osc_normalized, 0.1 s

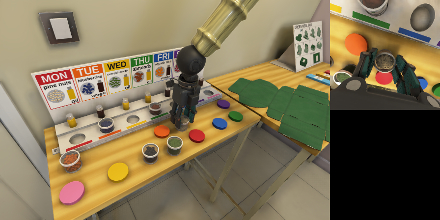R 655 -118 905, 0 0 -100, -26 -97 0, 50. Base. Camera 389 300 1328, 51 -60 -62, -73 -68 5

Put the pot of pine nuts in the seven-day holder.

[0.024, 0.036, 0.049, 0.000, 0.000, 0.000, 0.17, 0.000, 0.000, 0.000]
